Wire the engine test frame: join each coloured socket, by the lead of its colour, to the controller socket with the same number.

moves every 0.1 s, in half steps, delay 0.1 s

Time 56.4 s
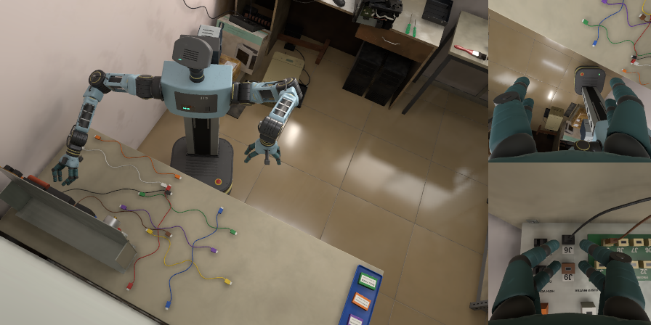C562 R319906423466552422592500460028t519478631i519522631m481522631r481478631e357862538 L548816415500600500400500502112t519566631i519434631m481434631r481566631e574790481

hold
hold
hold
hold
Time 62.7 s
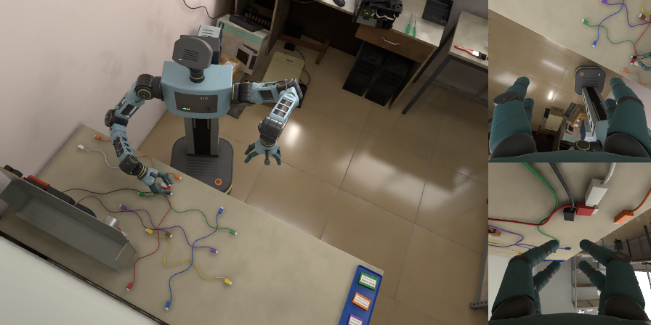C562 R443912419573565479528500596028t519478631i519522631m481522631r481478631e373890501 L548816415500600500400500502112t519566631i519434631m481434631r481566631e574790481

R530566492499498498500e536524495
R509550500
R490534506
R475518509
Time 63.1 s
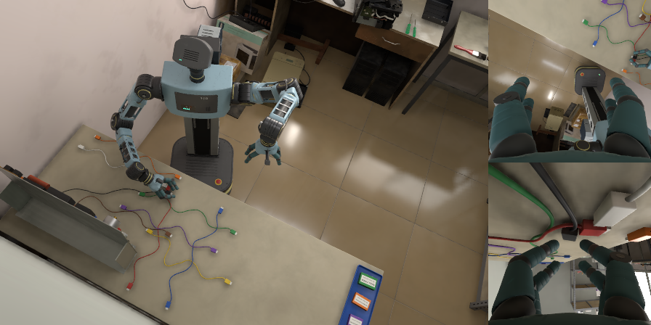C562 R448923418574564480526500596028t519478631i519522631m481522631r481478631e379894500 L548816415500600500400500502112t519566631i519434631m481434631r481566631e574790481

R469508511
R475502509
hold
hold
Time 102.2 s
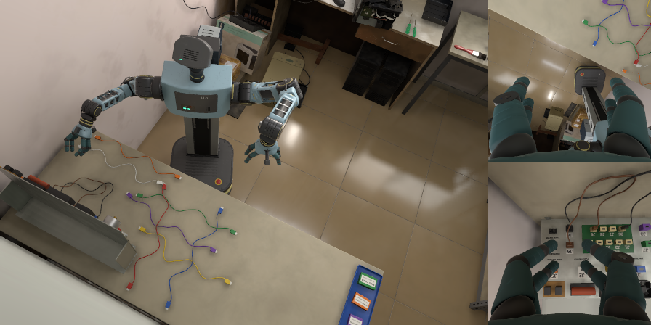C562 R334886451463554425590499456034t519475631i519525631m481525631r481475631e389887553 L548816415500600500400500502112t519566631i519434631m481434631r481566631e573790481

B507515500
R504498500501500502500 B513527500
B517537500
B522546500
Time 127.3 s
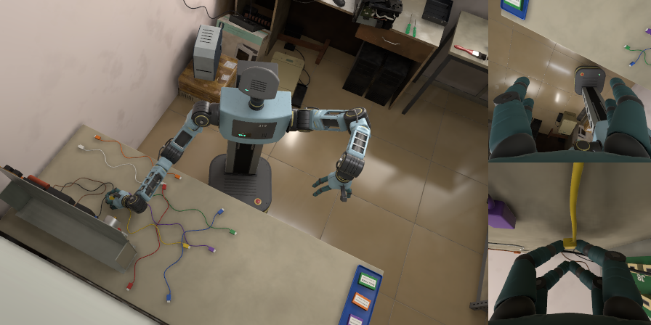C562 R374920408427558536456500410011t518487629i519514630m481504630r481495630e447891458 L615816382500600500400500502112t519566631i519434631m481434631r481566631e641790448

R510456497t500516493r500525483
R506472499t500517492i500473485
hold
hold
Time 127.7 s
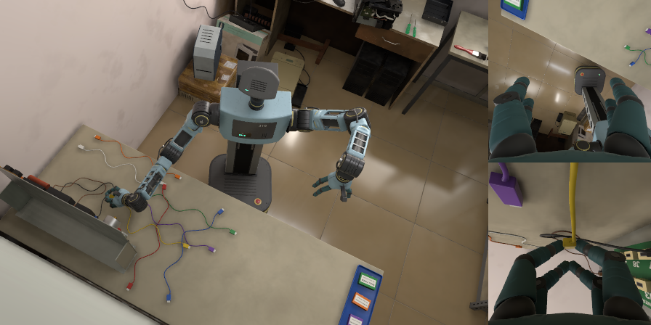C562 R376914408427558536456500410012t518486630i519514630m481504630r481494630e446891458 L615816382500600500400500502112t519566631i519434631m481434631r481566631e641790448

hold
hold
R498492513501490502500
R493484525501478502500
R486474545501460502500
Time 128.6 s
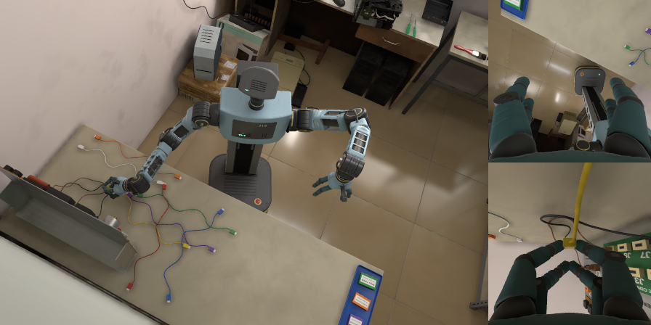C562 R371908417418557509489500401012t518486630i519514630m481504630r481494630e443894478 L615816382500600500400500502112t519566631i519434631m481434631r481566631e641790448

R446460531500428504500
R440466511499428507500
R440474491498428505500t500520490i500467480m500469477r500530478
R446486469498428504500t500524487i500462474m500465471r500535472
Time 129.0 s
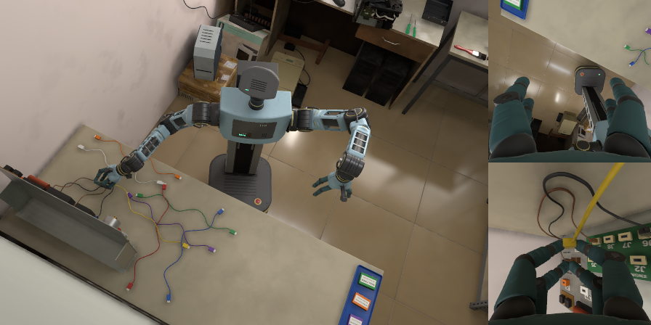C562 R362902420420555474531500405012t518486630i519514630m481504630r481494630e441889499 L615816382500600500400500502112t519566631i519434631m481434631r481566631e641790448

R451492450498428504500t500527484i500459468m500461465r500538466
R457500437495428503500t500530481i500455463m500458459r500541460
R461504430495426503500t500533477i500453456m500456452r500544453
R462512429497428502500t500534476i500452453m500456449r500544450e423400474
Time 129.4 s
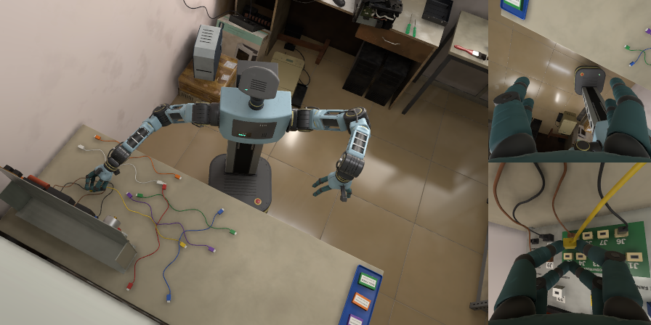C562 R355901410437553443568500426011t518487629i519514630m481504630r481495630e434879505 L615816382500600500400500502112t519566631i519434631m481434631r481566631e641790448

R460518433497434502500e437430441
R460532442495452503500
R466546452495468503500
R476556465
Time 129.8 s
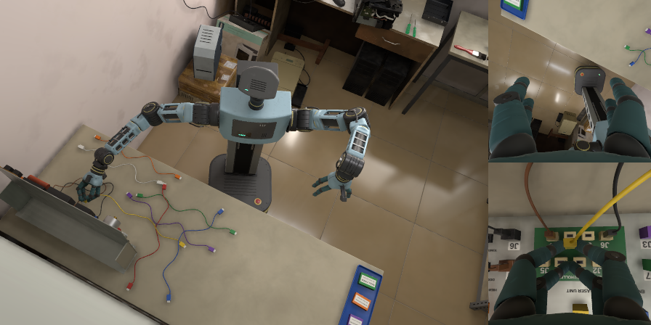C562 R349905398461550423589500455010t518487629i519514630m481504630r481495630e423867497 L615816382500600500400500502112t519566631i519434631m481434631r481566631e641790448

R485556474500492500500
R494540485
hold
Rt500532479i500452455m500457453r500543454
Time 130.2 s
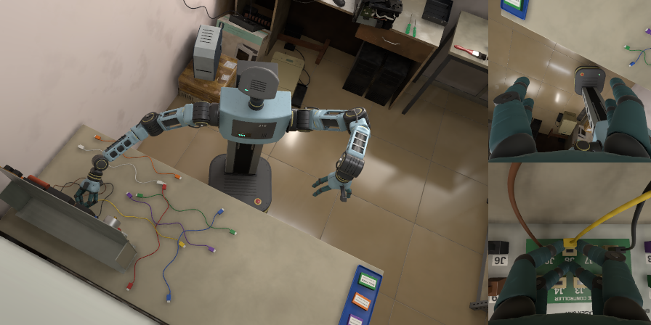C562 R346913393465550421592500460010t518487629i519514630m481504630r481495630e424871485 L615816382500600500400500502112t519566631i519434631m481434631r481566631e641790448

Rt500528484i500456464m500460462r500540463
Rt500523488i500461473m500465471r500535472
Rt500518492i500468480m500471479r500529479
R502494499t500515494i500472484m500475483r500525484
R499484494499496498500
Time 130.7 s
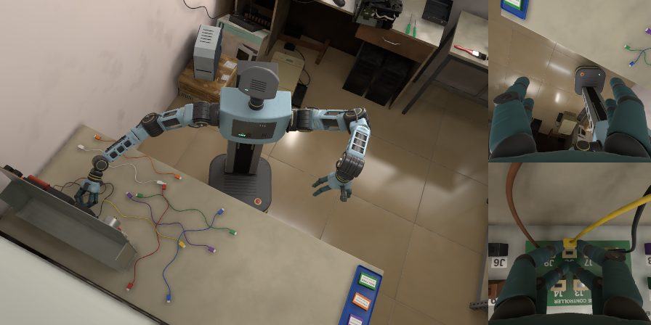C562 R346914393465550421592500460011t518487629i519514630m481504630r481495630e424872485 L615816382500600500400500502112t519566631i519434631m481434631r481566631e641790448

R495478487498496497500
R491478484497496495500
R492484482
R494490485
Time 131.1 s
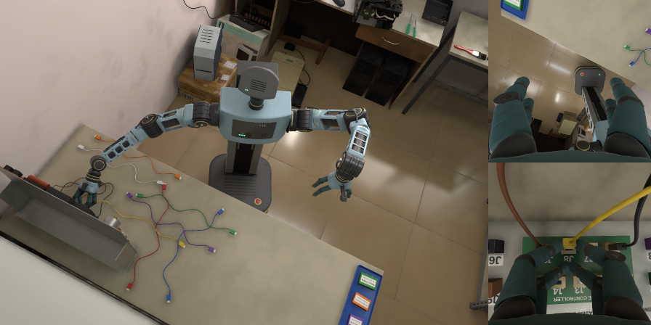C562 R345911391467550420592498461012t518486630i519514630m481504630r481494630e423871482 L615816382500600500400500502112t519566631i519434631m481434631r481566631e641790448

R496494489
R497496495
R497496495t501518492i499469482m500472481r500528481
Rt500522489i500465477m500467475r500533475
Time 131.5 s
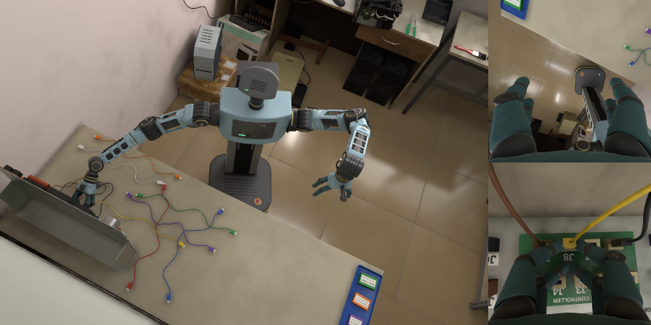C562 R344911389468550419592497462012t518486630i519514630m481504630r481494630e423870478 L615816382500600500400500502112t519566631i519434631m481434631r481566631e641790448

Rt500526486i500460471m500463469r500537469
Rt500529482i500457465m500460462r500540463
Rt500532479i500454459m500458456r500543457
Rt500534476i500452452m500456449r500545450
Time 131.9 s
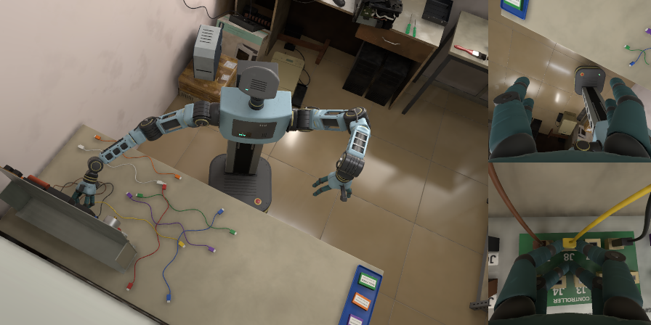C562 R344911389468550420592497462011t519487629i519514630m481504630r481495630e423870477 L615816382500600500400500502112t519566631i519434631m481434631r481566631e641790448

hold
Rm500456450
R498498497t500533477
R496500493498498501500
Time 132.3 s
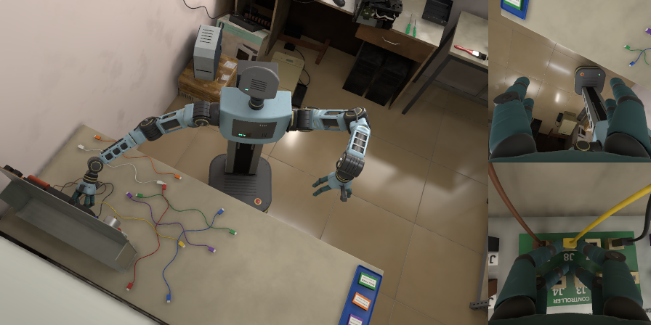C562 R344911389468550420592497462010t519487629i519514630m481503630r481495630e423869477 L615816382500600500400500502112t519566631i519434631m481434631r481566631e641790448

R492502486497498502500
R492504482
R490504478495498503500
R491504480t499534476i500452454
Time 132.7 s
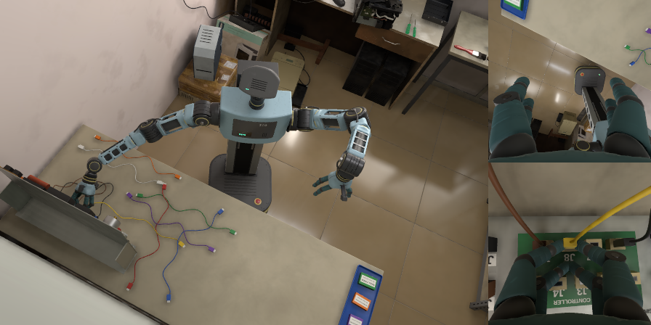C562 R343911388469550419593497463010t519488629i519514630m481503630r481495630e423869474 L615816382500600500400500502112t519566631i519434631m481434631r481566631e641790447

hold
hold
hold
hold
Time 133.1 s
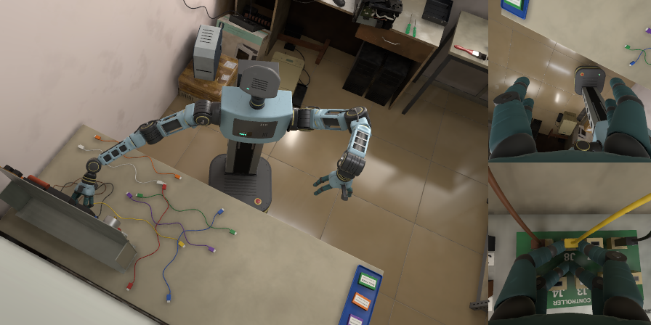C562 R343910387469549418593497463010t519489628i519515630m481503630r481495630e423869471 L616816383500600500400500502112t519566631i519434631m481434631r481566631e641790448

R497502495500502500500t500527483i500456465m500460462r500540462
R502500499t500511495i500480491m500482489r500519489
R505500502500502500500t500499500i500501500m500501500r500499500
R506498503t500497500i500503500m500503500r500497500
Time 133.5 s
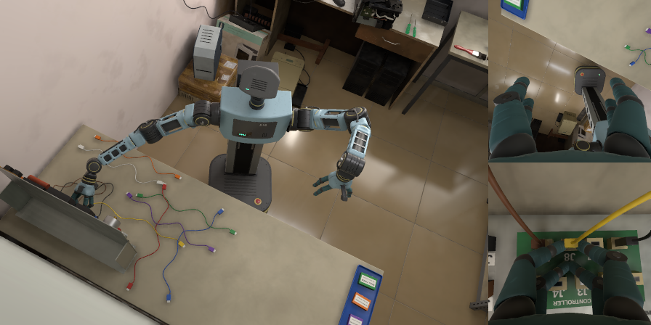C562 R343910387469550419593497462012t519488628i519516630m481504630r481494630e423869473 L615816382500600500400500502112t519566631i519434631m481434631r481566631e641790448

Rt500497500i500504500m500503500r500496500
hold
R504498502i500499500
R504498507500500500500
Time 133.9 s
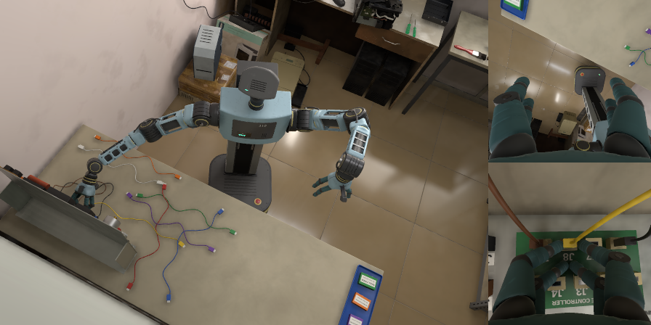C562 R344910387468550419592497462019t519485628i519519630m481507630r481490630e423869475 L615816382500600500400500502112t519566631i519434631m481434631r481566631e641790448

R512496521501500502500t500499500
R523492540502504503500t500494501i500503500m500509500r500491500
R536486567504516502500t500491502m500513500r500489500
R547478584504532502500t500495503i500504501m500512501r500490501e511474641
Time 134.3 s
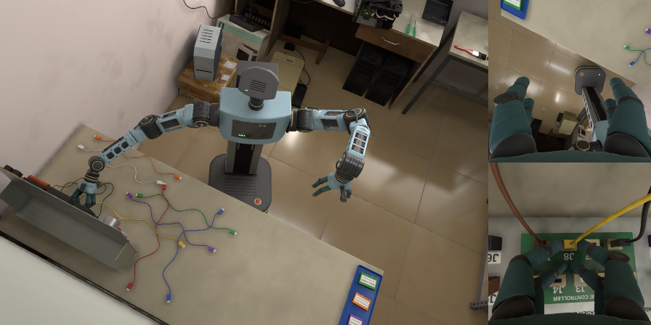C562 R345910391466550420592499461022t519481629i519519630m481512630r481486630e423870481 L615816382500600500400500502112t519566631i519434631m481434631r481566631e641790448

R556474590504542500500t500499502m500508501
R556468588502550499500t500501501
R547468591502558499500i500501500
R537472601499566498500r500499500
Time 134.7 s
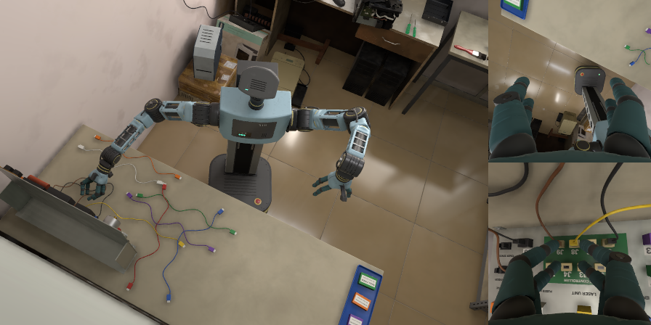C562 R354907407449553432580500440028t519478631i519522631m481521631r481478631e426868503 L615816382500600500400500502112t519566631i519434631m481434631r481566631e641790448

R529478612499572498500m500501500
R521484619498574497500
R516492622500576496500
R511498625499576494500
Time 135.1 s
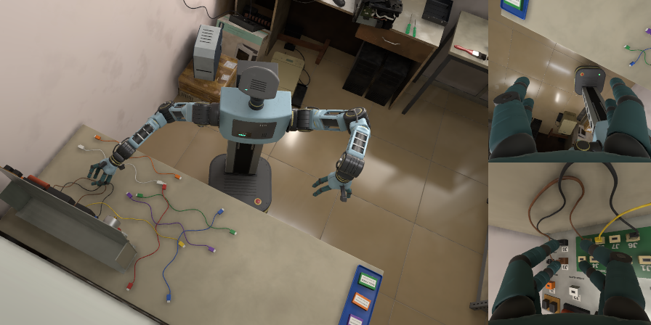C562 R357903426428554457550499414028t519478631i519522631m481522631r481478631e440881511 L615816382500600500400500502112t519566631i519434631m481434631r481566631e641790448

R506502625499576494500
R505504626498574492500
R505506626498574492500
R505506626498574492500
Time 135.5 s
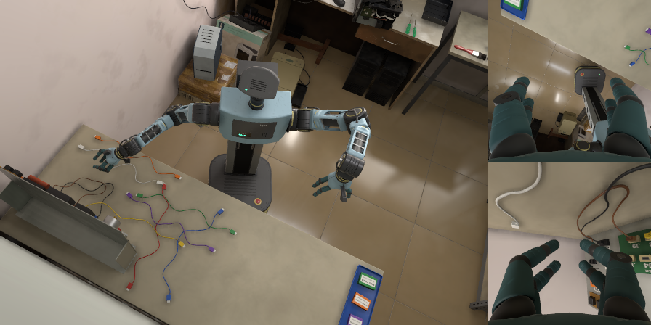C562 R358903447418557490510497401028t519478631i519522631m481522631r481478631e448888512 L615816382500600500400500502112t519566631i519434631m481434631r481566631e641790448

R505508626499574494500
R505506626499574494500
R505508626500576491500
R505506626498576492500
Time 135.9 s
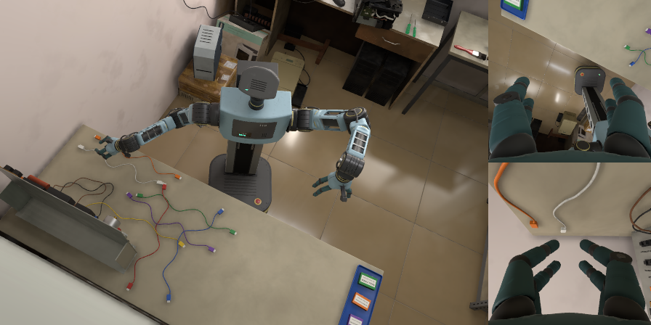C562 R358904469423560523469496405028t519478631i519522631m481522631r481478631e452892510 L615816382500600500400500502112t519566631i519434631m481434631r481566631e641790448

R505506626498574492500
R506506625498574492500e478496482
R507508622500574491500
R506506621500572491500
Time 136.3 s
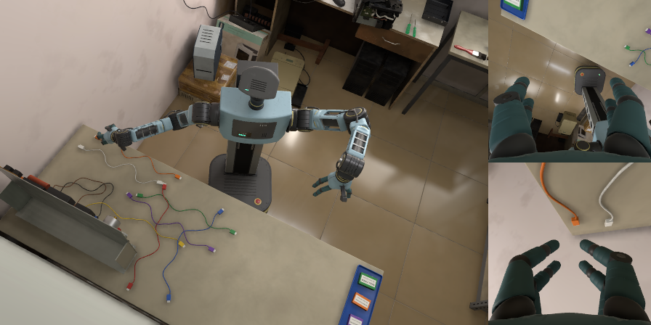C562 R358904491442563551432497427028t519478631i519522631m481522631r481478631e450892506 L615816382500600500400500502112t519566631i519434631m481434631r481566631e641790448

R506506609498564492500
R505506587499552494500
R506506559500536496500
hold
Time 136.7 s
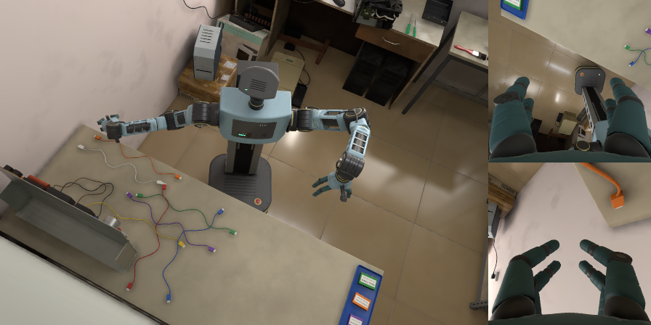C562 R359905509465565567411499455028t519478631i519522631m481522631r481478631e445890504 L615816382500600500400500502112t519566631i519434631m481434631r481566631e641790448

R504502511499508498500
hold
hold
R501500502
B500500501
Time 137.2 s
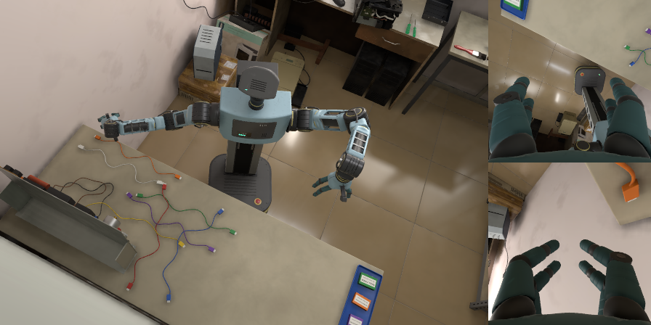C562 R359906511470566569408500460028t519478631i519522631m481522631r481478631e444890503 L615816382500600500400500502112t519566631i519434631m481434631r481566631e641790448

B503507510
B507519527
B511531544
B513537553
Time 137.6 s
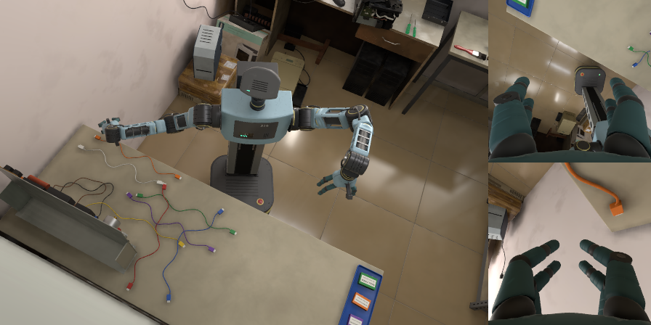C562 R362907501467566567410500456028t519478631i519522631m481522631r481478631e447890498 L623815384501600500400501497112t519566631i519434631m481434631r481566631e645790449

B513536550
B510527537
B505513518
B506508515
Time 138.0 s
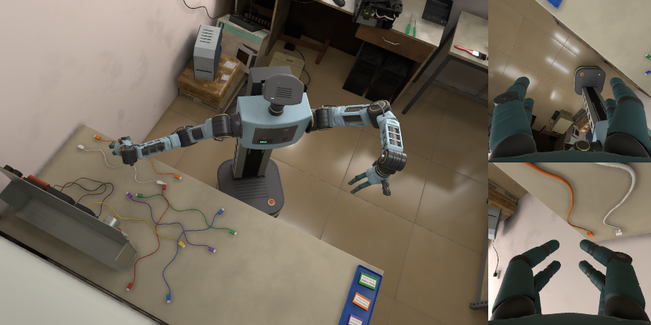C562 R379904473457565563417499445028t519478631i519522631m481522631r481478631e462890480 L655817390499600500401499484112t519566631i519434631m481434631r481566631e665790459

B513514527
B522525545
B525530553
B524529549
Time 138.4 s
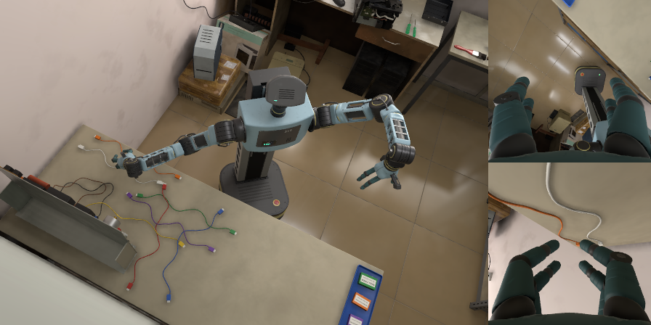C562 R387907452453566558422500437028t519478631i519522631m481522631r481478631e470890469 L667815395501600500403501475112t519566631i519434631m481434631r481566631e674790463

B517521535
B508509516
hold
hold
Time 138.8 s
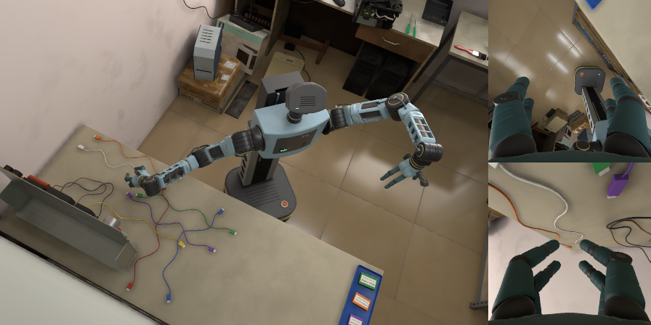C562 R401905432447565554428499431028t519478631i519522631m481522631r481478631e483890453 L687816399499600500406499467112t519566631i519434631m481434631r481566631e686790470

hold
hold
hold
hold
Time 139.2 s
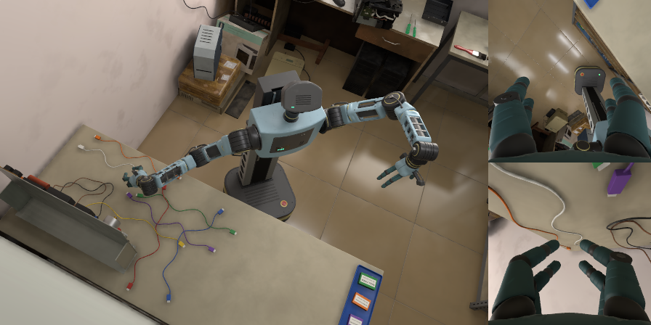C562 R400906433448566555428500431028t519478631i519522631m481522631r481478631e482890454 L684816399500600500405500467112t519566631i519434631m481434631r481566631e686790469

hold
hold
hold
hold
